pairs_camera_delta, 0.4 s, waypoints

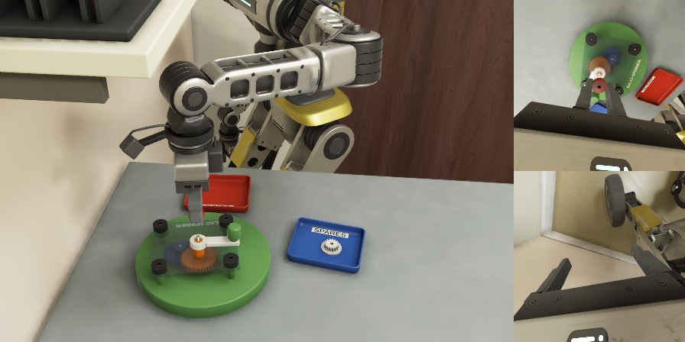R -93 -11 1873, 0 82 58, 45 52 -73, 110. L -96 59 845, 0 82 58, -10 -57 81, 24. Base. Camera 1532, 0 -82 -58

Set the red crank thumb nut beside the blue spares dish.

R: position x=+0 y=+0 z=+0 | L: position x=+63 y=+5 z=-7 rotation rx=-0.1 ry=+17.3 rz=+12.2 grip=-24
